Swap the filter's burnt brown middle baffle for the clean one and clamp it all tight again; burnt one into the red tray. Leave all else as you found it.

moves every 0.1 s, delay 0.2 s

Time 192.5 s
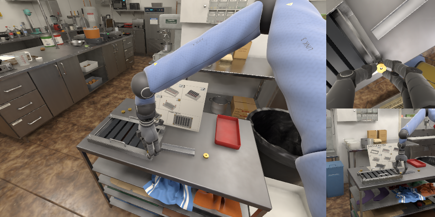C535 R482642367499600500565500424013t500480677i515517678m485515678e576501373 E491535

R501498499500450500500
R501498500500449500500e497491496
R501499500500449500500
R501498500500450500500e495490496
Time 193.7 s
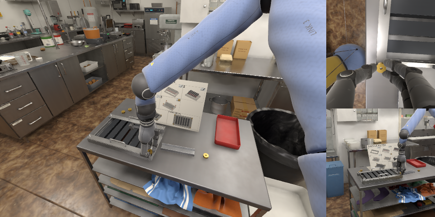C535 R483642367500600500516500599013t500480677i515516677m485515678e567486367 E491535

R500496501500481500500
R499496501500489500500
hold
hold
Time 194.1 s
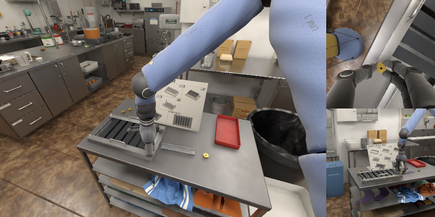C535 R483641367500600499485501599013t500480677i515516677m485515678e566484366 E491535

hold
R499492500
R500485499501501500500
R505482499501503500500e511488492
R513483499500507500500e518489492
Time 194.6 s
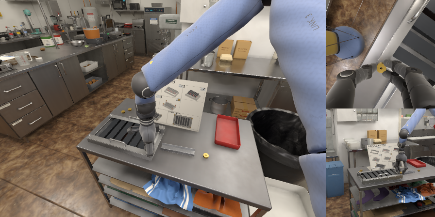C535 R483639367500600499484501599013t500480677i515516678m485515678e567482365 E491535

R527489498500513500500
R540495498500519500500
R550498499500523500500
R554498498500525500500e555505488
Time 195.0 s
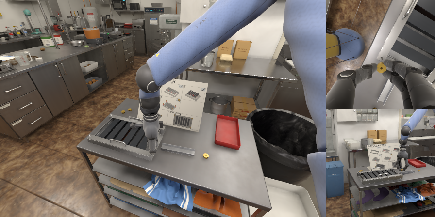C535 R489634367500600500494500600013t500481677i515517678m485515678e574479362 E491535

R554499497500525499500e553504485
R552499497500524499500e553506483
R554498499500525499500e556508480
R554498498500525499500e556509478
